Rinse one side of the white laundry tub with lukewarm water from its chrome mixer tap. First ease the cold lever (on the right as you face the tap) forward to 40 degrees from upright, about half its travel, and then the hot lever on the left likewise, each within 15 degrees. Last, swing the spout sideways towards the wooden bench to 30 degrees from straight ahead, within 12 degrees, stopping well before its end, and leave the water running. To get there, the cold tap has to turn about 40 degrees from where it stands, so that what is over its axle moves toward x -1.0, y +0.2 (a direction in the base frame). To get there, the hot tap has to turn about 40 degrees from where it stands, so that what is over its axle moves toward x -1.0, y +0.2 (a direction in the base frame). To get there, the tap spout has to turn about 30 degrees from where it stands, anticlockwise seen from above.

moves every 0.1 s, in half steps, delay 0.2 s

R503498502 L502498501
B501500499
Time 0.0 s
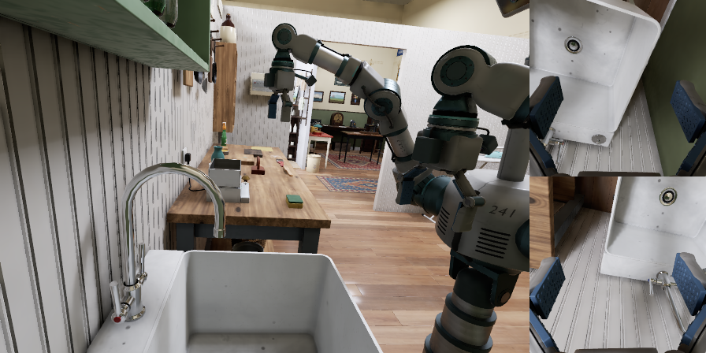C516 R514511455500600500531500405096e587490450 L574537352500600500531500405096e627515301

B502501497
B504502495
R503498499 B507502493
B508502491
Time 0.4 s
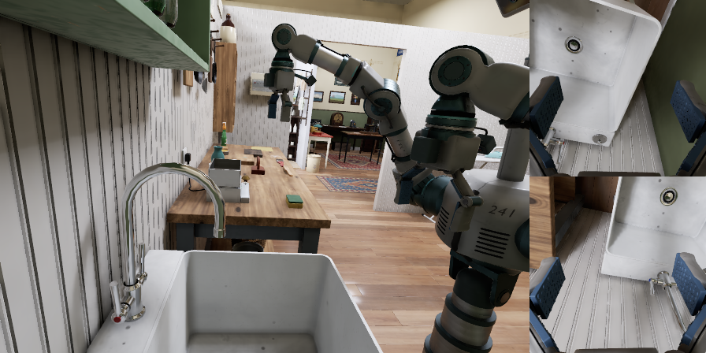C516 R514512456500600500531500405096e587490450 L573537352500600499531500405096e626515301

B509502490
B509503489
B509503490
L504496500 B507502492
